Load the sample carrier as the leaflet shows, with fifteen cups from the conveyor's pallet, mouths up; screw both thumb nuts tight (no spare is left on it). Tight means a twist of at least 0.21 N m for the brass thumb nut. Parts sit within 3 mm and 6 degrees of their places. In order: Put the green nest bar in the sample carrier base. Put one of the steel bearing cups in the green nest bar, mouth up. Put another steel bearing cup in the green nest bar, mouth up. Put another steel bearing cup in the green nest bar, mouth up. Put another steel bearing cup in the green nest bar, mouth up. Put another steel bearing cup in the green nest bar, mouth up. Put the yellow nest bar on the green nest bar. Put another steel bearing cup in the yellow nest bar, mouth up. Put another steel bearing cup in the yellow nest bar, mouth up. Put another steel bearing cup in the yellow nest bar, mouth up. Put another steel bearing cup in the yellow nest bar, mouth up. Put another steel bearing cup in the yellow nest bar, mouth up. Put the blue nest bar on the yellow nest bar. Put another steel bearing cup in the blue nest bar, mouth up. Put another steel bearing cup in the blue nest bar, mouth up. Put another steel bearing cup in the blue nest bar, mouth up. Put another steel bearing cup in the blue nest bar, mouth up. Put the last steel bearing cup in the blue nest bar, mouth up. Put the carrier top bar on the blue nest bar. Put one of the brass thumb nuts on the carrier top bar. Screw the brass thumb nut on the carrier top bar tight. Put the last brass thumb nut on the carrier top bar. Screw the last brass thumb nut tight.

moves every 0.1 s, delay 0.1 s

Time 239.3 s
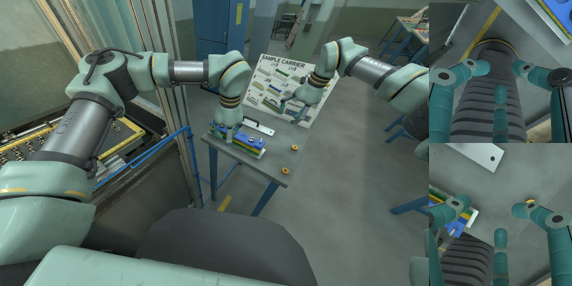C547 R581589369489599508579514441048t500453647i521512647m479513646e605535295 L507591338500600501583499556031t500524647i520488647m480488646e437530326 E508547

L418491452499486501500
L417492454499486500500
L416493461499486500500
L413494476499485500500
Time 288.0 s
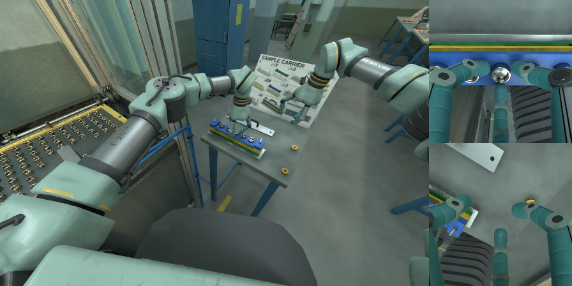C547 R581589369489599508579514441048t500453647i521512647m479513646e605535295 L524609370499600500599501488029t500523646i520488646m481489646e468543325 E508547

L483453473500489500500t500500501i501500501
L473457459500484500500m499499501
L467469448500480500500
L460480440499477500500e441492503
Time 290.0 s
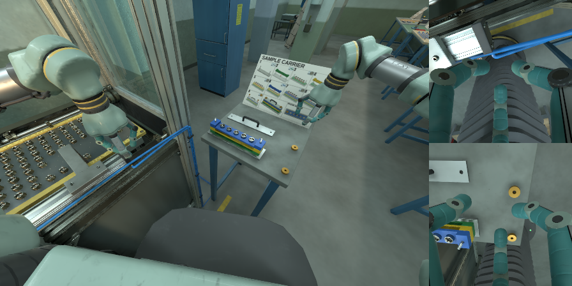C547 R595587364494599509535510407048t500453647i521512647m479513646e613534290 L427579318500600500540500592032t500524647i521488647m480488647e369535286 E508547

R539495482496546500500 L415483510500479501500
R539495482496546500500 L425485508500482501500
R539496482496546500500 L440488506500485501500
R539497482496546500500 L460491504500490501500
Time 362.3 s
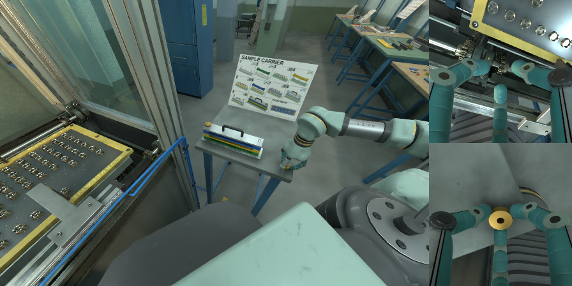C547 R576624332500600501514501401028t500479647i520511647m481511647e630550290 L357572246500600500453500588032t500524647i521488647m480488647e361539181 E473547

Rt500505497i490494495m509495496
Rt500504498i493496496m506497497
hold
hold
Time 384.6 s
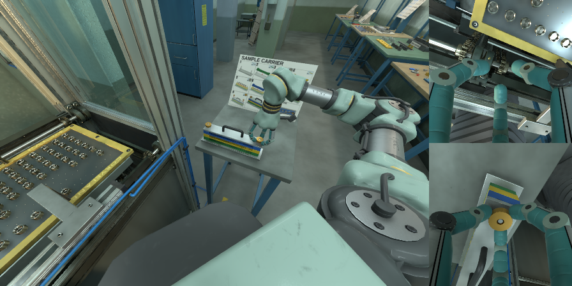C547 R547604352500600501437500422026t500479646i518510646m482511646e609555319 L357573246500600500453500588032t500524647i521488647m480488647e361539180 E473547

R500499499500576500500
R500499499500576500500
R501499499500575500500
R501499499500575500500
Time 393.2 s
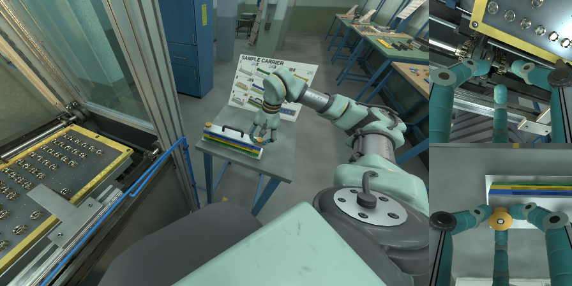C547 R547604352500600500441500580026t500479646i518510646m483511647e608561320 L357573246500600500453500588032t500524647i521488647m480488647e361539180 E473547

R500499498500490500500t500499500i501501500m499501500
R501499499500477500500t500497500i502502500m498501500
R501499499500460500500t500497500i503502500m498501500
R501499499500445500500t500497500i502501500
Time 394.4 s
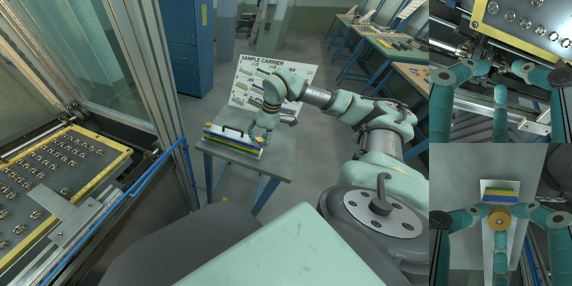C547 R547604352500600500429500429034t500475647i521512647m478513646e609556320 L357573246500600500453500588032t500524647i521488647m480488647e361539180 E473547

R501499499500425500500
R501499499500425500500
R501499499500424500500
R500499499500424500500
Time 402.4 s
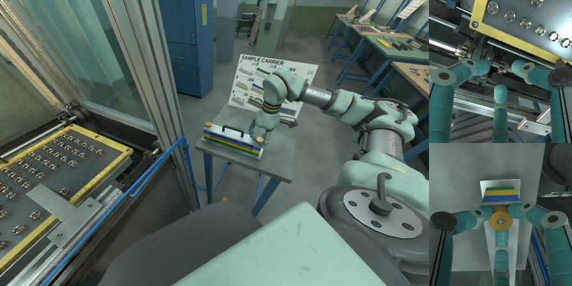C547 R547605352500600500416500446023t500481646i518508646m484511646e609556319 L357573246500600500453500588032t500524647i521488647m480488647e361539180 E473547

R501498499500507500500i470492482m521478483
R501498498500507500500
R501498498500507501500
R501498498500507501500
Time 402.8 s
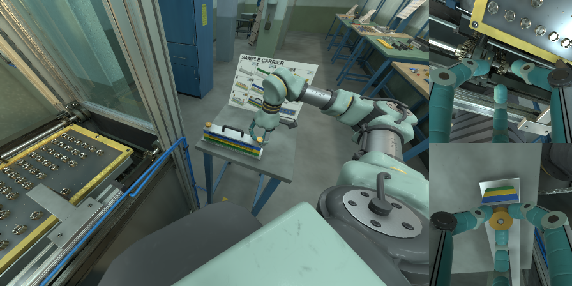C547 R547605352500600500412500452023t500481646i518508646m484511646e609556319 L357573246500600500453500588032t500524647i521488647m480488647e361539180 E473547

R501498499500507500500i469493482m520477483
R501498498500507500500
R500498499500507500500
R500498499500507500500
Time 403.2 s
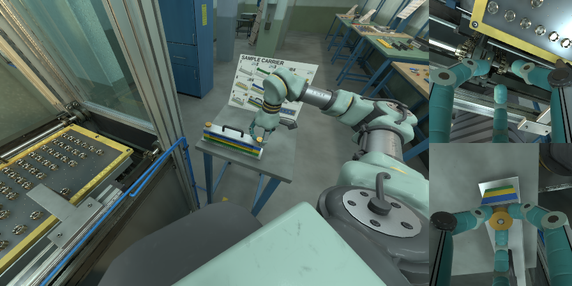C547 R547605352500600500409500458023t500481646i518508646m484511646e609556319 L357573246500600500453500588032t500524647i521488647m480488647e361539180 E473547

R501498499500507500500
R501499499500499500500
Ri469494481m519476483
hold
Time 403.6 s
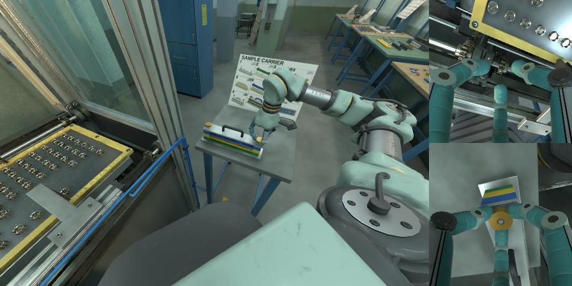C547 R547605352500600500408500460023t500481646i518508646m484511646e609556319 L357572246500600500453500588032t500524647i521488647m480488647e361539180 E473547

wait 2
Rt500513494i480495490m514488491
Rt500502499i496499499m502497499
Rt500499500i501500500m499500500
Rt500497500i502501500m498500500
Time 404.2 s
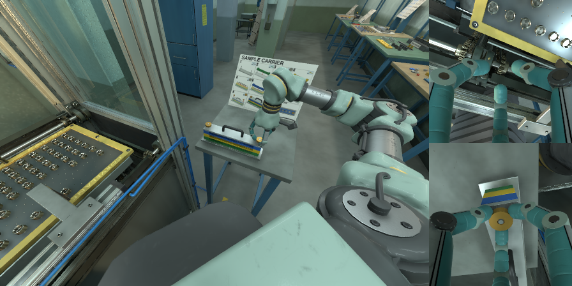C547 R547605352500600500409500458025t500480646i519509646m483512646e609556320 L357573246500600500453500588032t500524647i521488647m480488647e361539181 E473547

Rt500496500i502502500m497500500
Rt500494500i504504500m495502500
Ri504504500m494502500
hold
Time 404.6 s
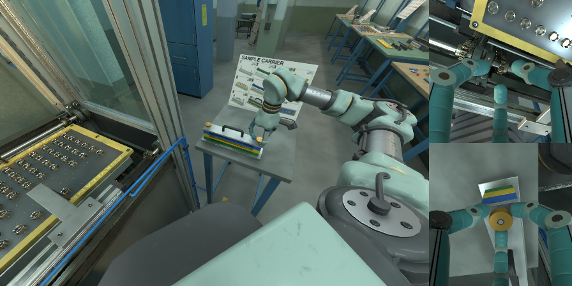C547 R547605352500600500409500459033t500475646i522511646m480513646e609556320 L357573246500600500453500588032t500524647i521488647m480488647e361539181 E473547

hold
Rt500499500
Ri500501500
R500498499
R500496499
R500491499
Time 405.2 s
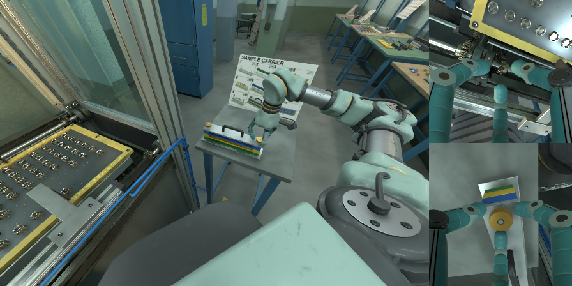C547 R547604352500600500409500459040t500472646i524514646m476514646e609556320 L357573246500600500453500588032t500524647i521488647m480488647e361539181 E473547

R501482498
R501468497
R501457493
R500451482
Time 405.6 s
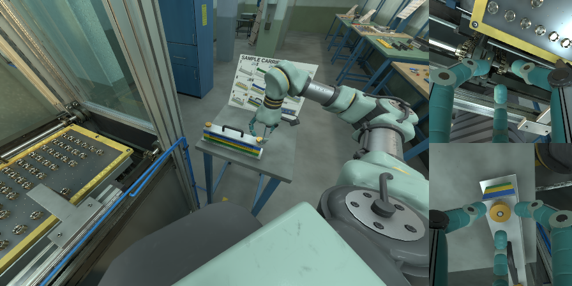C547 R547598352500600500409500459040t500472646i524514646m476514646e609555320 L357573246500600500453500588032t500524647i521488647m480488647e361539181 E473547

R499451469
R499454457
R500459452
R500463451
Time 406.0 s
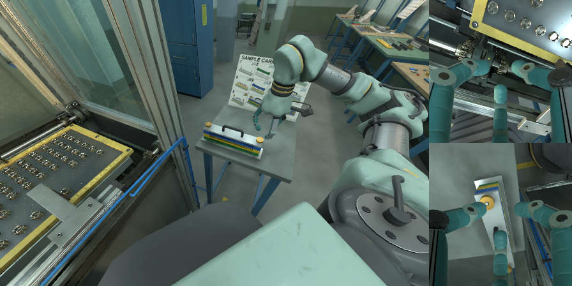C547 R547583342500600500409500459040t500472646i524514646m476514646e609549320 L357573246500600500453500588032t500524647i521488647m480488647e361539181 E473547

R500469456
R500477466
R500485477
R501491487
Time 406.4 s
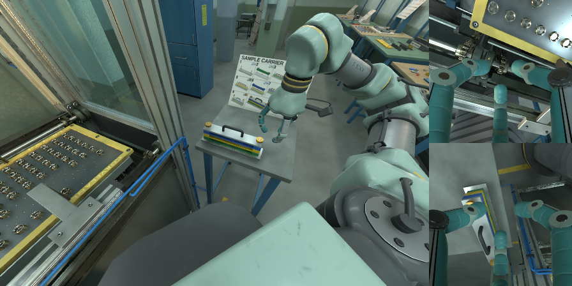C547 R547573329500600501409500459040t500472646i524514646m476514646e610545320 L357573246500600500453500588032t500524647i521488647m480488647e361539181 E473547

hold
hold
hold
hold
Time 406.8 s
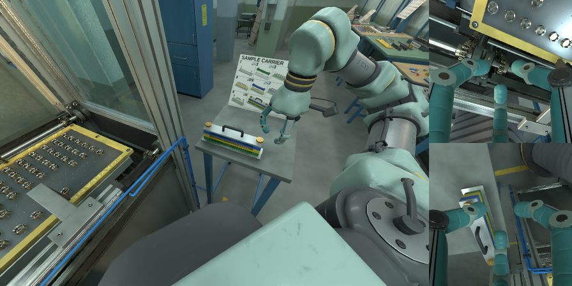C547 R547572327500600500409500459040t500472646i524514646m476514646e609544320 L357573246500600500453500588032t500524647i521488647m480488647e361539181 E473547

hold
hold
hold
hold
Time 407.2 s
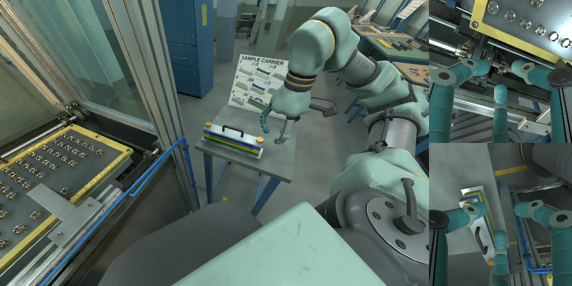C547 R547572327500600500409500459040t500472646i524514646m476514646e609544320 L357573246500600500453500588032t500524647i521488647m480488647e361539181 E473547

hold
hold
hold
hold
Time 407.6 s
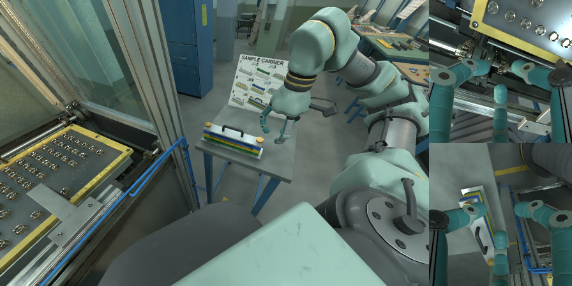C547 R547572327500600500409500459040t500472646i524514646m476514646e609544320 L357573246500600500453500588032t500524647i521488647m480488647e361539181 E473547

done
